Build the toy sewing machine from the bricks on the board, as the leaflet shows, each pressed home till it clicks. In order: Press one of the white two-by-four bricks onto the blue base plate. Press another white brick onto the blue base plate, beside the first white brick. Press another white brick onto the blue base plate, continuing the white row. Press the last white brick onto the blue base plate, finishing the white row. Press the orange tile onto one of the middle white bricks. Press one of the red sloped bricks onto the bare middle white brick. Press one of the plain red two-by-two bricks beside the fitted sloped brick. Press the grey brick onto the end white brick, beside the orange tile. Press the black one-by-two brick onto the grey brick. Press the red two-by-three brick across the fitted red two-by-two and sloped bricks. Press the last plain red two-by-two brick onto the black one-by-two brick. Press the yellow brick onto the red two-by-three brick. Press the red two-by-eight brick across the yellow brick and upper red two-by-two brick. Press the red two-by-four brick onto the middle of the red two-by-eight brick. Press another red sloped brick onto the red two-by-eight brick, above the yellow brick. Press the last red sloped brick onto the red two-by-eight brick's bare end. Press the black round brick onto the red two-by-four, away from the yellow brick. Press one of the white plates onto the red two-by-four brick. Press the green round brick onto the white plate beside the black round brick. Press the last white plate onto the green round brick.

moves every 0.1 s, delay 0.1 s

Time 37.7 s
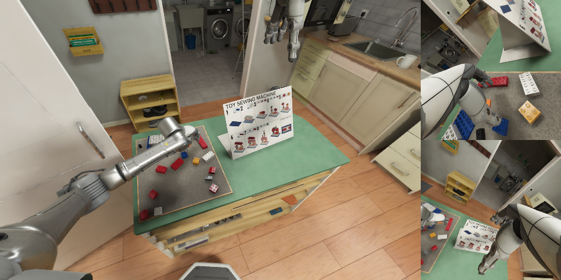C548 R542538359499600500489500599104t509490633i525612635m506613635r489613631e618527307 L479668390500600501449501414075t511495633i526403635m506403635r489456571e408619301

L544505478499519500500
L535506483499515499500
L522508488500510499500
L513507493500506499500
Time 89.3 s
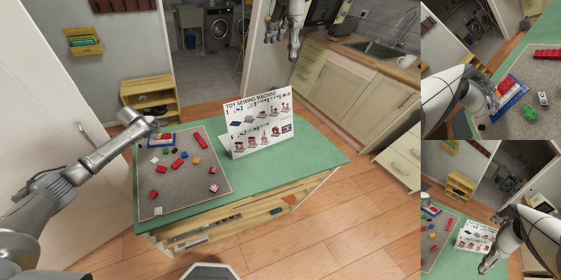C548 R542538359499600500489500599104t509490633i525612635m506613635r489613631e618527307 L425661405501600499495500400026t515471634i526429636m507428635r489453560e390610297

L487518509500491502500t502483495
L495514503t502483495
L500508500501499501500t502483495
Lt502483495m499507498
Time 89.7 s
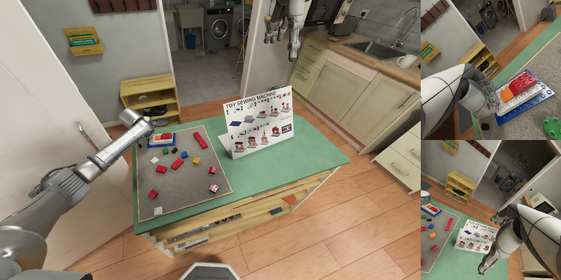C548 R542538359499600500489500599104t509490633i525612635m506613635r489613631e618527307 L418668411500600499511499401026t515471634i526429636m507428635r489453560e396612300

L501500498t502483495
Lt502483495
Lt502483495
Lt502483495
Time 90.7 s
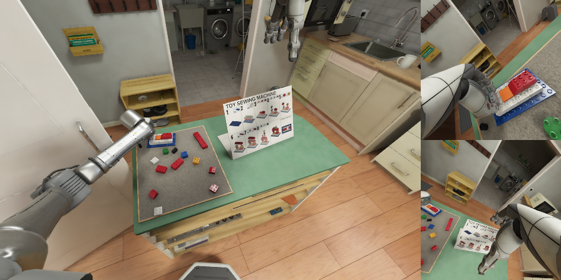C548 R542538359499600500489500599104t509490633i525612635m506613635r489613631e618527307 L418669411499600500511500401026t515471634i526429636m506429635r489453560e396613300

L504502501501498497500t502483495
L503502500501498498500t502483496
L502501499t502483496
L501501499t501483496
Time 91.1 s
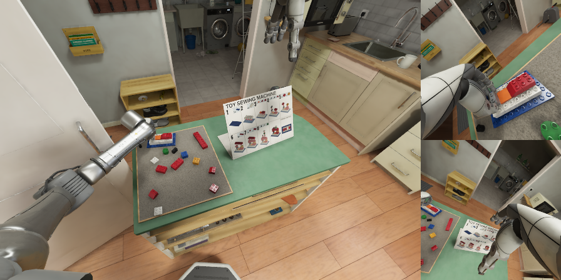C548 R542538359499600500489500599104t509490633i525612635m506613635r489613631e618527307 L419670411502600501513501401026t515471634i526429636m506429635r489453560e398613300

L501500500t501483495
L500500500t501482495
L499500499t501482495
Lt501483495
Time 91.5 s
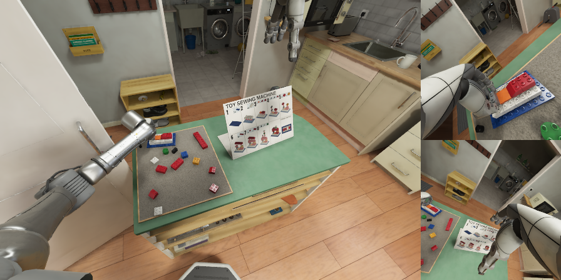C548 R542538359499600500489500599104t509490633i525612635m506613635r489613631e618527307 L420670412502600501513501401026t515471634i525429636m506429635r489453560e398614300

L499500500t501483495
L500503499t501483495
L501506498t501483495
L500508497t501483496
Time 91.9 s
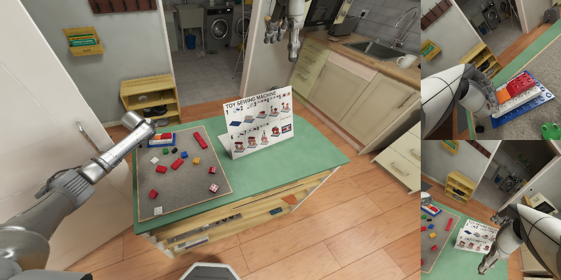C548 R542538359499600500489500599104t509490633i525612635m506613635r489613631e618527307 L419671412502600502513501401026t515471634i525429636m506429635r489453560e398614300

L500508498t501483496
L500507498t501483496
Lt501483496
Lt501483495
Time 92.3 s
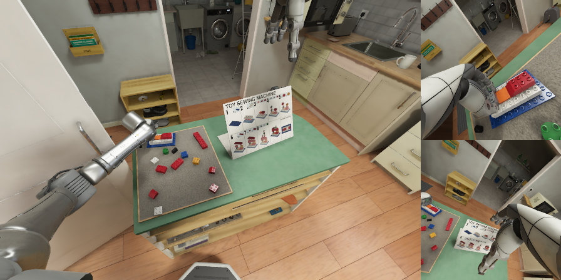C548 R542538359499600500489500599104t509490633i525612635m506613635r489613631e617527307 L419672413502600502513502401026t515471634i525429635m506429635r489453560e399614301

Lt501483495
Lt501487497i499507498m500505499
L500502498t500496499i500502499m500502499
L500498499500500500500t500501500i500499500m500499500
L500497499
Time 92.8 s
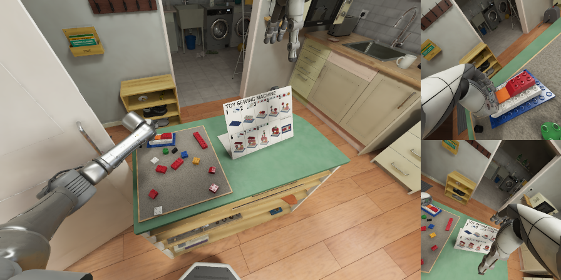C548 R542538359499600500489500599104t509490633i525612635m506613635r489613631e618527307 L419672412502600502513501401027t515472633i526429635m506429635r489453560e399614301

Lt500501500i500499500m500499500
Lm500499500
L501496498t500502500i500497500m500497500
L503489497500501500500t499506500i500492500m500493500r500502503
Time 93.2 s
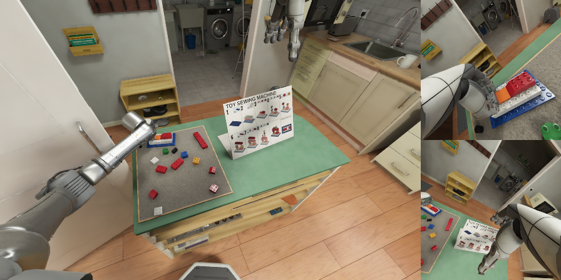C548 R542538359499600500489500599104t509490633i525612635m506613635r489613631e618527307 L419671412502600502513501401030t515474634i526427635m506427635r489453560e399614300

L506482495500504500500t498510500i500489500m500490500r500503507
L514480490500510500500t499508500m500491500r500503507e488491500
L524483484500517500500r500501506
L534490478499523501500r500501504
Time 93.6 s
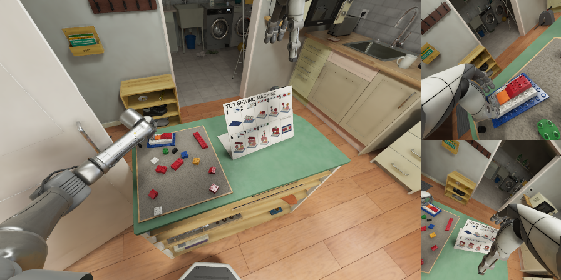C548 R542538359499600500489500599104t509490633i525612635m506613635r489613631e618527307 L422666410502600502507502400049t513482634i526417635m506417635r489456566e395612299

L542496474499528501500r500500503
L545502472499530500500r500500502
L545507472499529500500
L538512476499525500500r500500501
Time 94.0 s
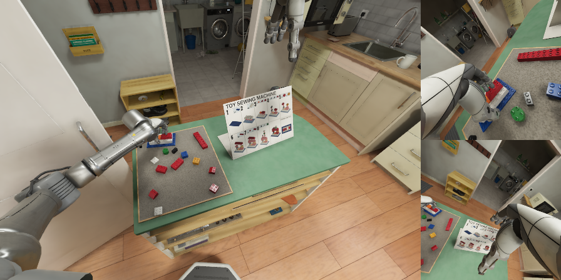C548 R542538359499600500489500599104t509490633i525612635m506613635r489613631e618527307 L438664401501600501470501405052t513483633i526416635m506415635r489456570e390611297

L531515481499521500500
L520515487500514500500
L510513493500507500500
L503508496
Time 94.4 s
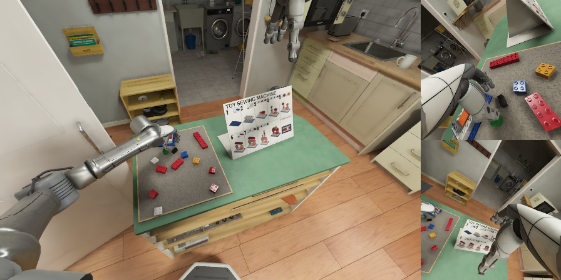C548 R542538359499600500489500599104t509490633i525612635m506613635r489613631e618527307 L450670393500600500444500417052t513484634i526416635m506415635r489456571e390611297

L501502498
hold
hold
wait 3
L500508499t501497500i500503500m500503500
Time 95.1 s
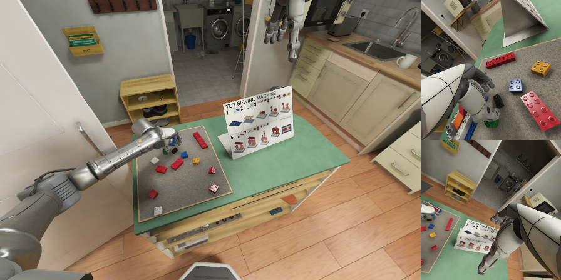C548 R542538359499600500489500599104t509490633i525612635m506613635r489613631e618527307 L451672392500600500442500418052t513484634i526416635m506415635r489456571e391611297

L500517499500501500500t501493501i500507500m500506501
L500516498t502490501i500510500m500509501
L501508499t502489500i500511500m501511500
Lt502489500i500511500m501511500
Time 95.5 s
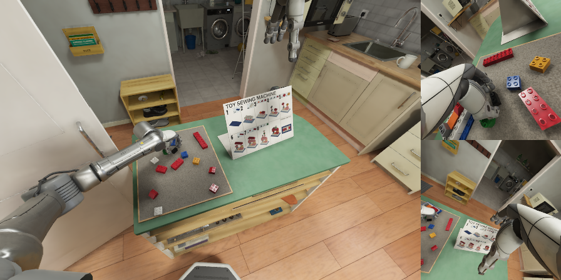C548 R542538359499600500489500599104t509490633i525612635m506613635r489613631e618527307 L451677392500600500441500419040t514478634i526422635m506421636r489456571e393613297

Lt502490500i500505500
Lt500499499i499501499m500501499
Lt501491497i499504498m499504497r500500498
Lt501485495i498508497m499507496r500500497
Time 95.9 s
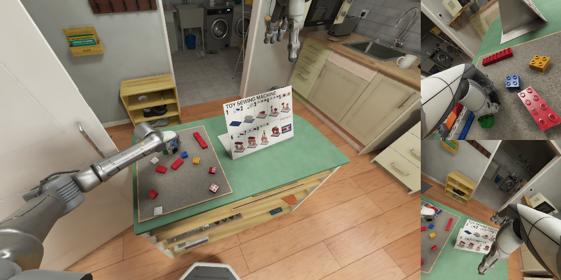C548 R542538359499600500489500599104t509490633i525612635m506613635r489613631e618527307 L451678392500600500441500419028t515472635i526428636m507428636r489456571e393613297

L500498499t502482495i499509498m499508497r500500497
L498490500500498500500t501482495i499510498m500508497r500500497
L494480502500496500500t501483495r500500497
L486472507500491500500t501483495r500500497
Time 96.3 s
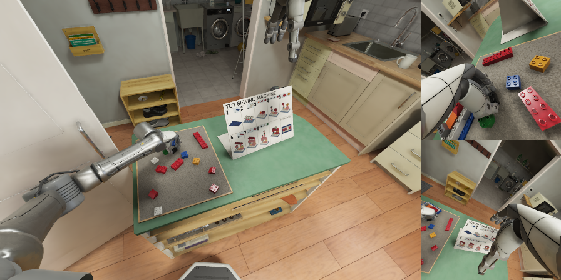C548 R542538359499600500489500599104t509490633i525612635m506613635r489613631e618527307 L451677392500600500442500418026t515471634i526429635m506428635r489456568e392613296

L476469513500485500500t501483495r500500497
L465470520500477500500t501483495r500499497
L457474525500472500500t501483495r500499497
L455481526500470500500t501483495r500499497
